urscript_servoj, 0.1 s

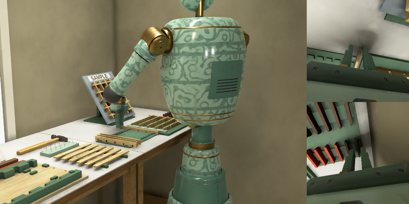R joints 31 25 -28 82 68 -118 32, 484 -292 46, 4 -8 -100, 47 -88 9, 16. L joints 30 30 -43 90 75 -111 100, 431 225 22, 0 0 -100, 47 -88 0, 25. Torso joints 414. Base. Camera -1448 1177 569, 83 -52 -20, -53 -85 0
servoj([0.5436, 0.4444, -0.4840, 1.4311, 1.1884, -2.0563, 0.5521]) # right
rq_move(219) # right
servoj([0.5259, 0.5220, -0.7487, 1.5713, 1.3101, -1.9401, 1.7483]) # left
rq_move(197) # left
set_torso([0.414])
set_base([0.000, 0.000, 0.0000])

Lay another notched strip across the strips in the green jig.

servoj([0.5264, 0.5215, -0.7486, 1.5701, 1.3102, -1.9404, 1.7482]) # left
set_base([0.000, 0.000, 0.0003])
